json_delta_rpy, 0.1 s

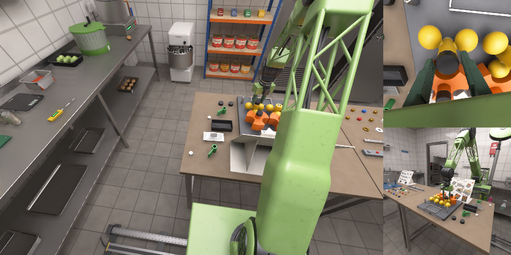R 820 -102 113, 0 0 -100, 33 -94 0, 46. Base. Camera 16 205 772, 64 9 -77, 13 -99 0

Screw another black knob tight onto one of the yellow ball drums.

{"arm": {"position": {"x": 0.0, "y": -0.2, "z": -0.5}, "rotation": {"roll": 0.0, "pitch": 0.0, "yaw": 8.7}}}
